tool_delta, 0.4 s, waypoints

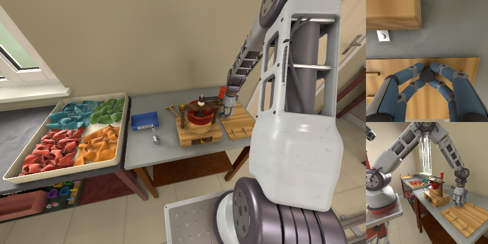R 262 551 582, 0 100 0, -21 0 98, 11, tips 19 -14 146, 18 14 146, -18 10 146, -18 -11 146. Camera 583, 0 73 68, 100 0 0

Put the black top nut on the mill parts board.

R500500504500500500489t499508497i500489496m500493497r500507498
